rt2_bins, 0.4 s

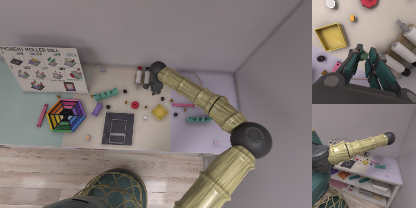R 791 -179 106, 0 0 -100, 91 41 0, 18. Base. Camera 364 -211 1000, 36 2 -93, 18 -98 5

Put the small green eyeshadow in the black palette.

0 93 197 127 127 128 119 236 128 128 128
